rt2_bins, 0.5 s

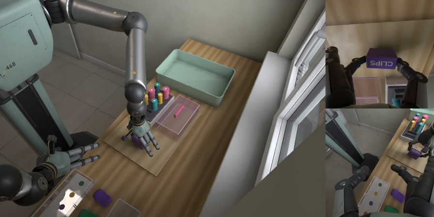R 424 -159 252, -38 68 -63, 87 49 1, 52, tips 0 -35 145, 23 103 129, 0 34 146, -23 101 131. L 550 90 70, 0 0 -100, -97 23 0, 64, tips 0 46 145, 23 -95 135, 0 -36 146, -23 -94 137. Base. Camera 859 -334 923, -27 58 -77, 88 47 4

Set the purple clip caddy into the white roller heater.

0 128 128 128 128 128 128 147 128 128 128 128 128 128 128 128 128 128 128 128 99 192 165 128 129 142 155 128 128 128 128 135 132 128 129 127 128 131 130 128 128 128
